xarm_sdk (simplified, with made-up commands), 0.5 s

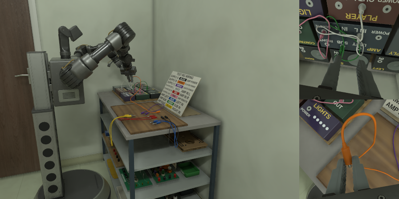R 498 58 222, 29 42 -86, 82 -57 -1, 12. L 555 479 226, 47 -15 -87, 20 98 -6, 28. Base. Camera 39 -1516 501, 35 90 -26, 93 -36 0
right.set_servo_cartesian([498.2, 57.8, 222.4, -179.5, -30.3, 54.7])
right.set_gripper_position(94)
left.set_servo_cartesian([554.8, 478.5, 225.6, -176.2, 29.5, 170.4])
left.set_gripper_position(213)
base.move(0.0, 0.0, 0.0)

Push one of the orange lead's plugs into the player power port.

right.set_servo_cartesian([498.4, 57.3, 222.3, -179.6, -30.3, 54.7])
right.set_gripper_position(0)
left.set_servo_cartesian([528.9, 339.4, 250.5, -149.4, 22.8, 172.9])
